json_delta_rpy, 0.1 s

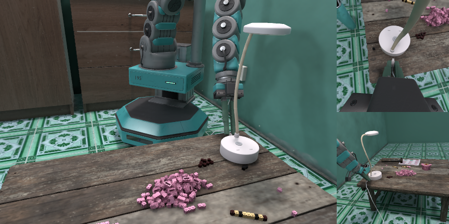R 400 413 29, 49 25 -84, 46 -89 0, 8. Camera 1024 488 338, -84 -37 -39, -41 91 3

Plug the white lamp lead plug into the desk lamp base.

{"arm": {"position": {"x": 2.5, "y": 1.8, "z": -0.6}, "grip": 0.00}}
